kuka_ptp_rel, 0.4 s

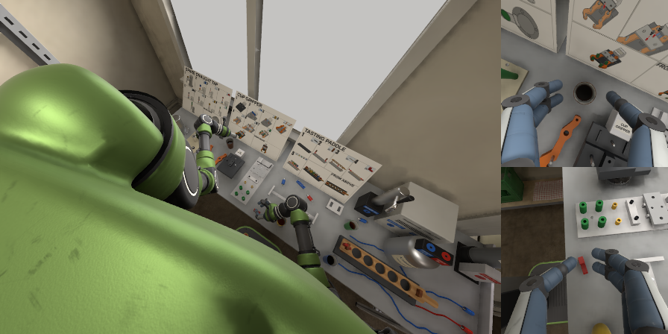R joints -37 -6 86 50 -95 21, 278 117 96, 3 62 -79, 100 -3 2, 21, tips 0 -20 146, 12 19 147, -12 18 146. L joints 45 15 71 47 -85 51, 537 525 134, 43 16 -89, 34 -94 0, 64, tips 0 41 146, 12 -40 147, -12 -39 147. Torso joints 785. Base. Camera 85 38 990, 37 25 -89, 57 -82 0

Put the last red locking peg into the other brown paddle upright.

R: PTP_REL {A1 -0.21, A2 2.09, A3 -5.88, A4 -0.58, A5 1.71, A6 -3.58}
R: GRIP(21.6)
L: PTP_REL {A1 0.01, A2 -0.07, A3 0.13, A4 0.00, A5 -0.03, A6 0.03}
L: GRIP(64.0)
